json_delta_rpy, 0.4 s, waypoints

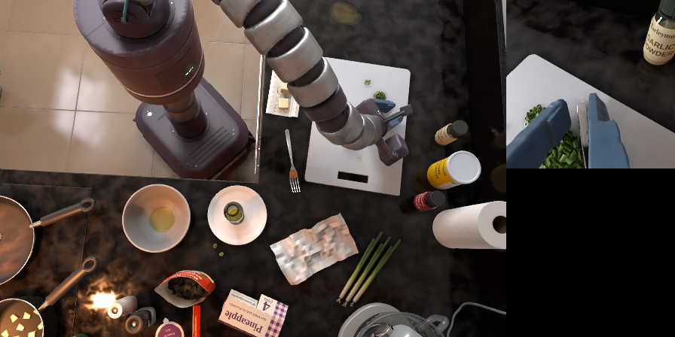R 655 394 41, 12 71 -70, 99 -16 1, 27. Camera 647 -172 1141, -14 13 -98, 67 74 0

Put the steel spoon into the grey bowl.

{"arm": {"position": {"x": 0.2, "y": 0.1, "z": -14.3}, "rotation": {"roll": 0.1, "pitch": -0.1, "yaw": -0.1}}}
